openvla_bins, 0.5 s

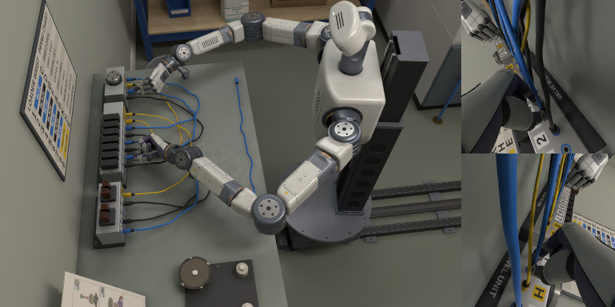R -356 -239 1703, -94 27 21, 11 82 -57, 0, tips 14 35 125, 16 54 126, 6 45 63, -10 43 56, -22 42 51. L -321 7 1530, -93 31 18, 11 72 -68, 0, tips 15 -36 125, 16 -56 127, 7 -44 65, -10 -42 59, -21 -41 53. Base. Camera 1322, -2 -57 -82

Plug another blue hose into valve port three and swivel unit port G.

119 129 128 128 128 128 0 128 128 128 128 128 128 128 128 128 128 128 128 128 128 128 120 130 128 128 128 128 0 128 126 127 128 130 127 128 128 127 128 127 126 128 127 127 128 128 128
